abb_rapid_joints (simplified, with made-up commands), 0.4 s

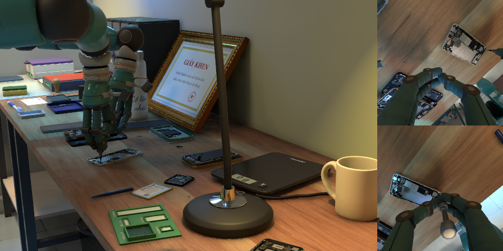R joints 112 57 -87 103 93 -77 -155, 502 -118 60, 0 0 -100, -70 -71 0, 3, tips 0 -10 144, 12 8 146, -12 12 145. L joints 108 27 -70 46 -81 95 -95, 581 20 56, -28 -12 -95, -70 -65 29, 0, tips 0 4 145, 12 -4 146, -12 -5 146. Torso joints 383. Base. Camera 172 -1256 391, 43 87 -25, 90 -45 -2
T_ROB_R: MoveAbsJ [112.4,56.9,-87.4,103.0,93.0,-76.8,-155.4], v10, fine, tool0;
T_ROB_R: g_MoveTo 3.1;
T_ROB_R: Set_thumb [0.0,-10.0,144.5];
T_ROB_R: Set_index [11.5,8.2,145.9];
T_ROB_R: Set_middle [-11.5,12.2,145.3];
T_ROB_L: MoveAbsJ [107.6,26.7,-70.1,46.5,-80.6,94.8,-94.9], v10, fine, tool0;
T_ROB_L: g_MoveTo 0.0;
T_ROB_L: Set_thumb [0.0,4.3,144.6];
T_ROB_L: Set_index [11.5,-3.9,146.2];
T_ROB_L: Set_middle [-11.5,-5.1,145.9];
Set_torso [383.0];
Set_base [0.0,0.0,0.0];

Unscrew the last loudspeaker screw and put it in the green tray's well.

T_ROB_R: MoveAbsJ [112.5,57.0,-87.2,103.1,93.1,-77.1,-155.4], v10, fine, tool0;
T_ROB_R: g_MoveTo 0.0;
T_ROB_R: Set_thumb [0.0,3.0,138.5];
T_ROB_R: Set_index [11.5,3.2,144.0];
T_ROB_R: Set_middle [-11.5,-3.8,138.4];
T_ROB_L: Set_thumb [0.0,2.7,144.0];
T_ROB_L: Set_index [11.5,-2.6,145.5];
T_ROB_L: Set_middle [-11.5,-4.1,145.5];
Set_base [0.2,0.0,0.0];
